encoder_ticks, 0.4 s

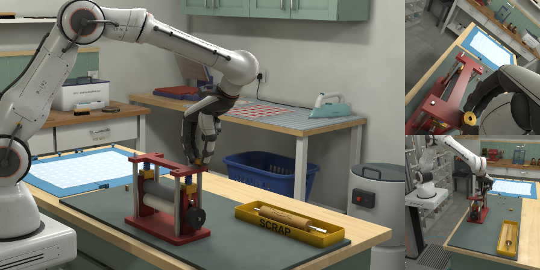R joints 25 25 87 3 102 -150, 574 -111 238, 0 0 -100, 8 100 0, 21, tips 21 46 176, 33 87 177, 9 88 177, -15 61 79, -32 59 72. Torso joints 578. Base. Camera -561 -1324 660, 67 71 -21, 73 -68 1
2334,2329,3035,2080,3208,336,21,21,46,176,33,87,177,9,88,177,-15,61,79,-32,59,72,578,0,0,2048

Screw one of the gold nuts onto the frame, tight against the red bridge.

2354,2147,3282,2340,2778,819,5,21,60,172,32,81,175,8,79,174,-15,61,79,-31,59,73,578,0,0,2048
